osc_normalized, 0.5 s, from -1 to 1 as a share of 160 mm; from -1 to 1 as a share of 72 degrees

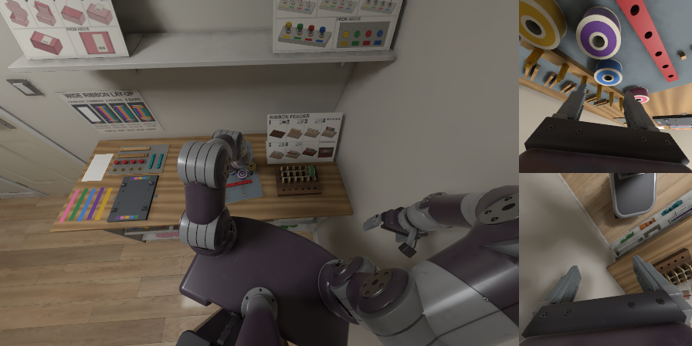R 277 -319 308, 0 0 -100, 0 100 0, 94. L 453 375 80, 18 52 -84, -94 34 1, 66. Base. Head 21 59. Camera 5 24 913, 48 18 -86, 36 -93 0

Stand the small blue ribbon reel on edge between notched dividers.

[0.000, 0.000, 0.000, 0.000, 0.000, 0.000, -1.00, 0.004, 0.005, -0.071, 0.063, -0.031, -0.003, -0.41, 0.000, 0.000, 0.000, 0.000, 0.000]
